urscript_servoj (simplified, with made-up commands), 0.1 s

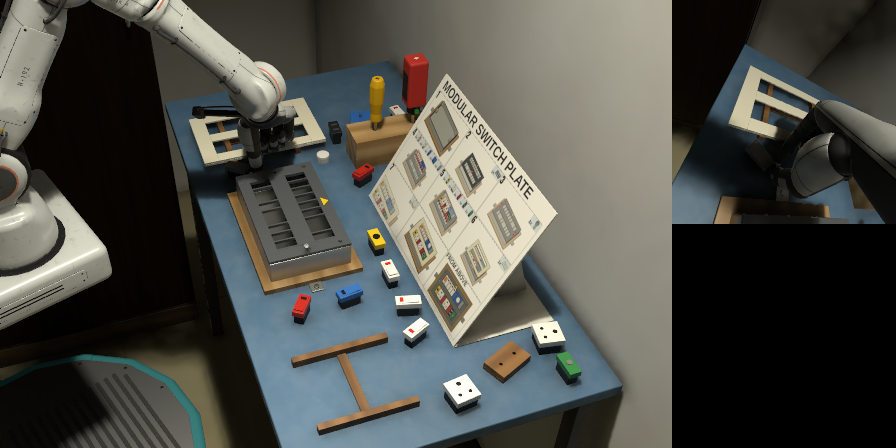R joints 12 25 117 45 43 -122, 573 8 23, -4 -5 -100, 60 80 -6, 3, tips 21 48 177, 23 84 178, 9 62 105, -14 57 94, -31 56 84. Torso joints 496. Base. Camera -160 -1231 1155, 45 59 -67, 79 -61 -1
servoj([0.2133, 0.4381, 2.0372, 0.7863, 0.7550, -2.1323])
rq_move(249)
set_thumb([0.021, 0.048, 0.177])
set_index([0.023, 0.084, 0.178])
set_middle([0.009, 0.062, 0.105])
set_ring([-0.014, 0.057, 0.094])
set_little([-0.031, 0.056, 0.084])
set_torso([0.496])
set_base([0.000, 0.000, 0.0000])

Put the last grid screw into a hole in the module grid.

servoj([0.2137, 0.4359, 2.0377, 0.7821, 0.7557, -2.1295])
rq_move(248)
set_thumb([0.022, 0.048, 0.177])
set_index([0.021, 0.085, 0.178])
set_ring([-0.014, 0.056, 0.094])
set_little([-0.030, 0.056, 0.084])
